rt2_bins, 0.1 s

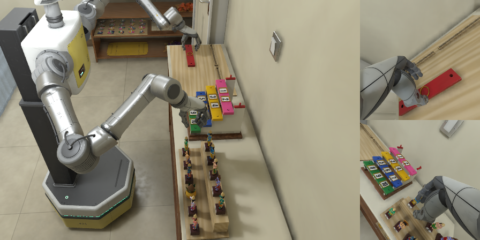R 630 -336 236, 0 0 -100, 90 44 0, 28, tips 15 29 134, 25 73 135, 7 73 135, -11 74 131. L 617 490 73, 0 0 -100, -99 -11 0, 55, tips 13 -15 134, 25 -87 136, 7 -86 135, -11 -87 131. Base. Camera 606 -1189 1045, -2 73 -68, 100 4 1

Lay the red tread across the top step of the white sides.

0 128 128 128 128 128 128 185 128 128 128 128 128 128 128 128 128 128 128 128 128 129 126 128 128 128 120 128 128 128 128 128 128 128 128 128 128 128 128 128 128 128
